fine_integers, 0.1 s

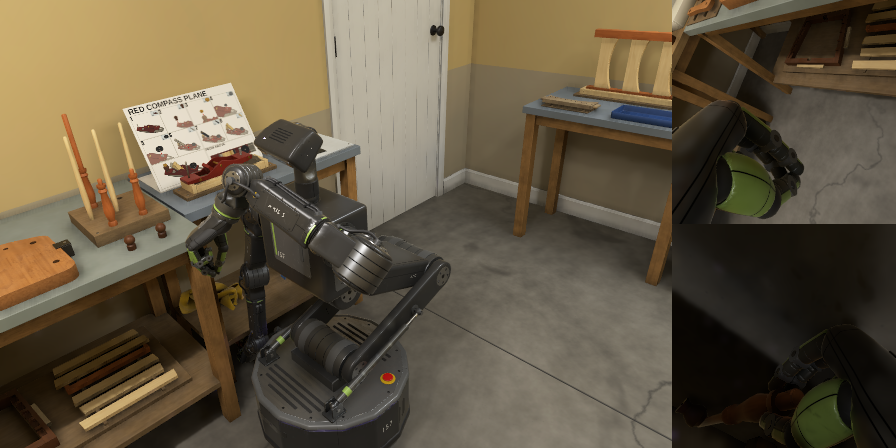R 54 -507 51, 1 -99 -13, 0 13 -99, 17, tips 16 26 124, 22 58 125, 6 57 125, -10 43 56, -22 41 51. L 375 107 851, 1 10 -99, -77 63 6, 0, tips 16 -41 123, 24 -50 125, 6 -49 125, -10 -41 60, -22 -40 55. Base. Camera 772 990 1443, -57 -67 -48, -73 68 -7
5412,-50721,5142,-66,23510,-20664,1684,1647,2564,12420,2248,5790,12523,561,5705,12499,-1043,4276,5593,-2201,4147,5110,37499,10661,85140,-13110,27875,1365,0,1573,-4112,12277,2383,-5004,12524,624,-4921,12457,-1034,-4136,6011,-2161,-4026,5457,0,0,0

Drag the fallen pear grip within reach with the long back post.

4956,-50741,5171,253,23637,-20767,182,1942,5276,11511,2017,4196,11828,540,4484,11868,-972,4312,5575,-2160,4148,5108,37507,10679,85133,-13113,27879,1354,0,1638,-4254,12229,2322,-4820,12456,617,-4828,12407,-1054,-4166,6006,-2116,-4016,5461,0,-2,0
